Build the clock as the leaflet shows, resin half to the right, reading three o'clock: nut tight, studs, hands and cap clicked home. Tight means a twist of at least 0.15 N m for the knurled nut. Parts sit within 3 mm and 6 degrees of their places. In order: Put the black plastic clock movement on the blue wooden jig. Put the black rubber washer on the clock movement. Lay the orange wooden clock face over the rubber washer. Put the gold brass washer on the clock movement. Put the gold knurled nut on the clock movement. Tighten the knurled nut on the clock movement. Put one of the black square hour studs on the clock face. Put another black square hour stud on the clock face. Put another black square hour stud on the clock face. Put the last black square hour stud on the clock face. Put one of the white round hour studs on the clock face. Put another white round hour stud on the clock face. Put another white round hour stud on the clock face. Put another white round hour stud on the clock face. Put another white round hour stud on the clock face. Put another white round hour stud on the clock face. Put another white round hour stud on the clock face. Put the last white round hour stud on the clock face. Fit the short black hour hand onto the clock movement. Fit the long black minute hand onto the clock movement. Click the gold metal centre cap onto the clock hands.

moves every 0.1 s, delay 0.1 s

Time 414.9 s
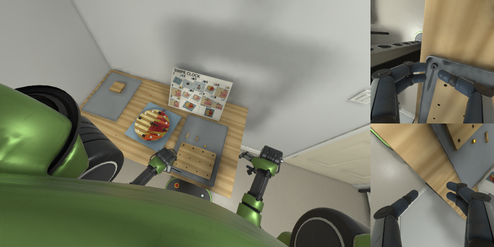C563 R588712296475591535448458574056t500463645i512536647m488536647e548654216 L474732292491595470526531591019t500518629i512483630m488483631e423644230

Lt500494497i500505498m500505498
L500505499t500501502i500500501m500500501
Lt500498500i500502500m500502500
Lt500502502i500499501m500499501
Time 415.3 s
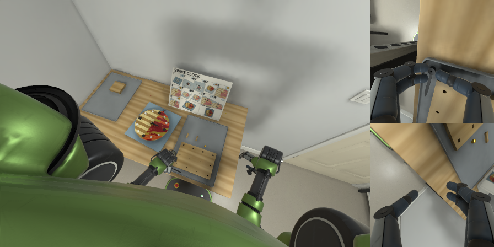C563 R588712296475591535448458574056t500463645i512536647m488536647e548654216 L474736292491595470526531591012t500515628i512486629m488486630e423644231

L500500500i500499501
Li500499501
hold
hold
L500500500t500501501
hold
Lt500502501
L500501500
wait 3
L500500500t500496501i500505500m500505500
hold
Lt500496501i500505500
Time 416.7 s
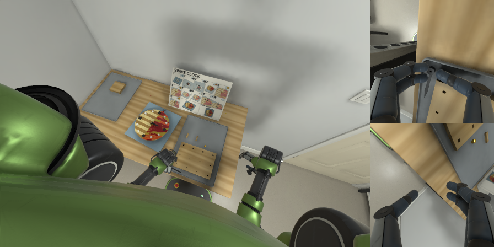C563 R588713296475591535448457574056t500463645i512536647m488536647e548654216 L474736292491595471526531592012t500515629i512485630m488486630e424645231

Lt500495500i500505500m500505500
Lt500495500i500505500m500505500
Lt500499500i500505500m500505500
Lt500499499i500501499m500501499
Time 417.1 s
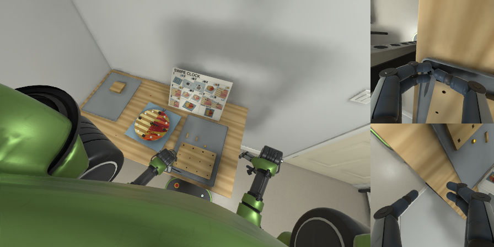C563 R588712296475591535448458574056t500463645i512536647m488536647e548654216 L474736292491595470526531591003t500510630i512490631m488490631e424645231

Lt500497498i500502498m500502498
Lt500495497i500503498m500503498
L500501500i500503498m500503498
hold
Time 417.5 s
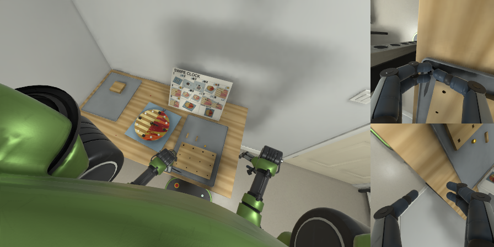C563 R588712296475591535448458574056t500463645i512536647m488536647e548654216 L474736292491595470526531591002t500510630i512491631m488491631e424645231

hold
L500501499
hold
hold
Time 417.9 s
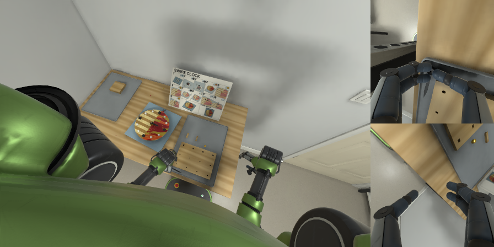C563 R588712296475591535448457574056t500463645i512536647m488536647e548654216 L474736292491595470526531591001t500509629i512491631m488490631e424645231

hold
hold
L500498499
L500495499
L500492500
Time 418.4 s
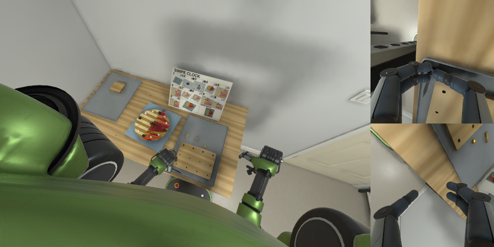C563 R588713296475591535448458574056t500463645i512536647m488536647e548654216 L474736292491595470526531591001t500509629i512491631m488490631e424645231

L499489500
L499486500
L499485499
L500486499
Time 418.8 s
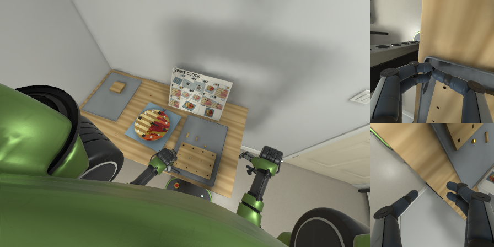C563 R588712296475591535448458574056t500463645i512536647m488536647e548654216 L474733292491595471526531592001t500509629i512491631m488490632e423644230

L500490499
L500494499499500500500
hold
hold
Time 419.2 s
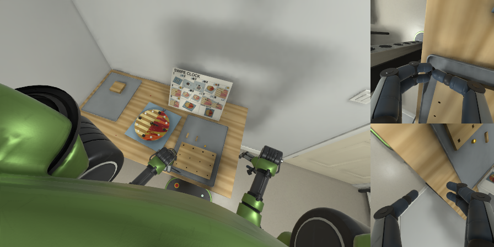C563 R588712296475591535448458574056t500463645i512536647m488536647e549654216 L474730292491595470526531591001t500509629i512491631m488490632e422644230

hold
hold
L499492501t500498499m500505497
L498483503500497500500
L493472513499490500500
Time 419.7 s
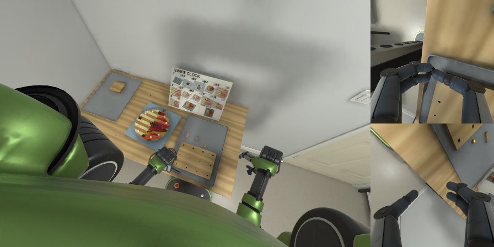C563 R588712296475591535448458574056t500463645i512536647m488536647e548654216 L474729292491595470526531591001t500509629i512491631m488490632e423644229

L487464525498481500500
L480460541496471500500
L473461553495463500500
L468470564495459500500
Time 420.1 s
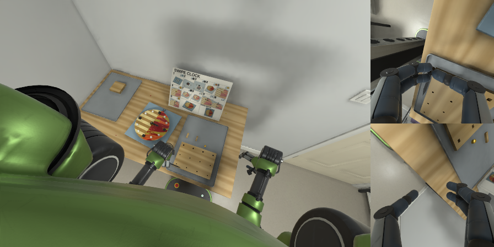C563 R589712296475591535448458574056t500463645i512536647m488536647e549654216 L472720298497594467512533594001t500509629i512491631m488490632e430644226

L463482572494457500500
L461491576494457500500
L459497577494457499500
L459498577495457499500
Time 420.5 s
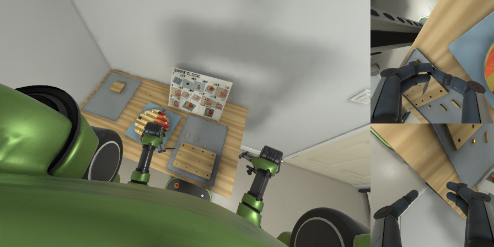C563 R588713296475590535448457574056t500463645i512536647m488536647e548654216 L462712319513592464471539588001t500509629i512492631m488490632e447651238

L459499577496457498500
L459499577497458498500
L460499575497459497500
L463499569497462497500
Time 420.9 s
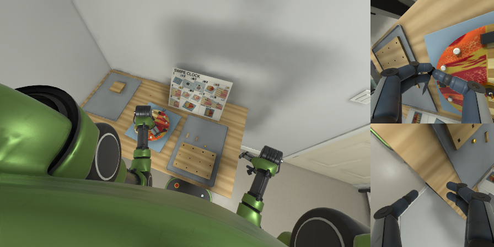C563 R588713296475591535448458574056t500463645i512536647m488536647e548654215 L450712342532590469437544564001t500509629i512492631m488490632e451655262

L468499560498466497500
L477504543499475498500
L485509527500484499500
L493509512500492500500
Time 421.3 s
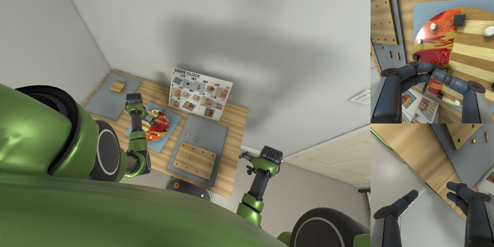C563 R588712295475591534448458574056t500463645i512536647m488536647e548654215 L441712362545587480420549535001t500509629i512492631m488490632e448653282

hold
hold
hold
hold
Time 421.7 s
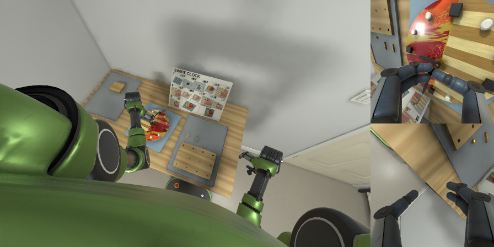C563 R588712295475591535448458574056t500463645i512536647m488536647e548654215 L439715366546587483418549529001t500509629i512492631m488490632e447653285

hold
hold
Lt500498500i500501500m500506496
hold
hold
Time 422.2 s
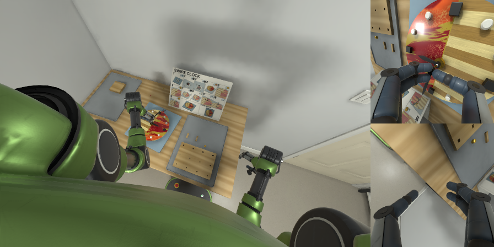C563 R588712295475591534448458574056t500463645i512536647m488536647e548654215 L439715366546587484418549529001t500509629i512492631m488490631e447653285

hold
hold
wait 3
L500501498501494502500
L500503498501490503500
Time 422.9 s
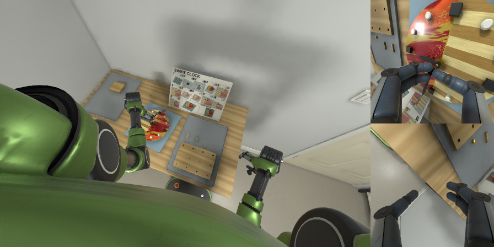C563 R588712295475591534448458574056t500463645i512536647m488536647e548654215 L439715366546587484418549529001t500509629i512492631m488490632e447653285

L500505498501490503500
L500506498
L500506499
L500505499
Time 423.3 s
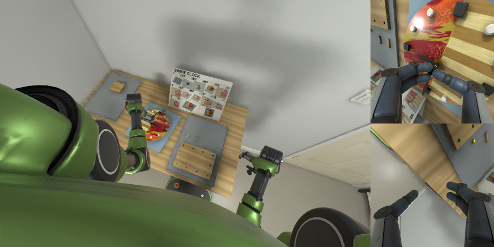C563 R588712296475591535448458574056t500463645i512536647m488536647e548654215 L439716365545589489414546522001t500509629i512492631m488490632e447653284

L500504499
hold
hold
hold
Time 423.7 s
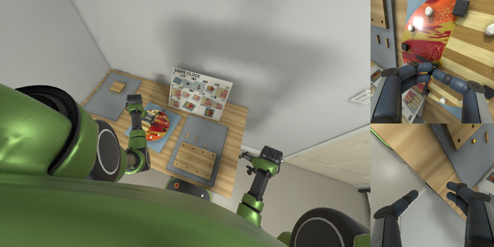C563 R588712295475591534448458574056t500463645i512536647m488536647e548654215 L439718365545589489414546521001t500509629i512492631m488490632e447653284

L500499499
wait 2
L500501499
L500504499
L500506499
L500507499
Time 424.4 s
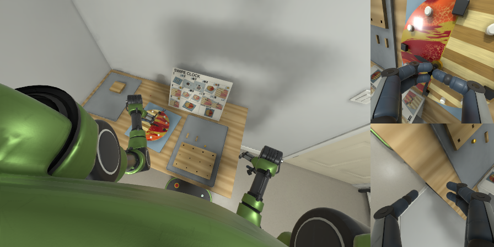C563 R588712296475591534448458574056t500463645i512536647m488536647e548654215 L439719365545589489414546522001t500509629i512492631m488490632e447653284

L500506499
L500505499
hold
hold
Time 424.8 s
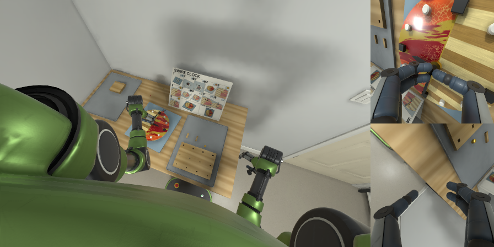C563 R588713296475591535448458574056t500463645i512536647m488536647e548654215 L439720366545589489414546522001t500509629i512491631m488490631e447653284

L500501499
L500498499
L500497499
L500495499
hold
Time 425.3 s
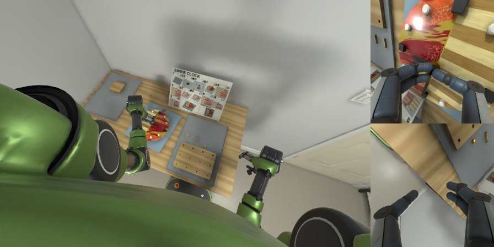C563 R588713296475591534448458574056t500463645i512536647m488536647e548654215 L439720365545589489414546521001t500509629i512492631m488490631e447653284

hold
hold
hold
hold
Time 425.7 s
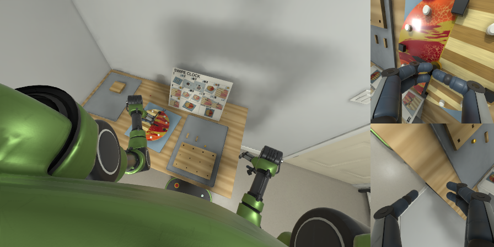C563 R588712295475591534448458574056t500463645i512536647m488536647e548654215 L439719365545589489414546521001t500509630i512492631m488490632e447653283

hold
hold
R509491498500504500500 L500500499t500499500m500503498
R519484496500507500500 L500502499t500500499i500499500m500499500
